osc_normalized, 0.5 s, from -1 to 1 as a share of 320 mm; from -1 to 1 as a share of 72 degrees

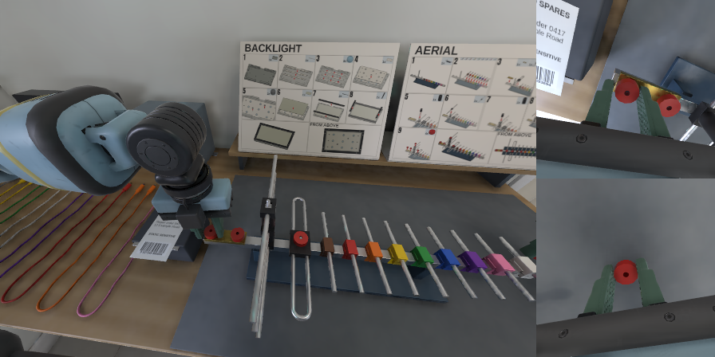R 451 -556 52, 0 0 -100, 1 -100 0, 27. L 397 144 108, 0 -1 -100, 16 -99 1, 30. Base. Camera 212 8 427, 74 8 -67, 10 -99 0

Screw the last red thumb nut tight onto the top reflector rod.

[0.000, 0.000, 0.000, 0.000, 0.000, 0.000, 0.98, 0.049, -0.013, 0.001, 0.000, 0.000, 0.000, 0.48, -0.001, 0.001, 0.001]
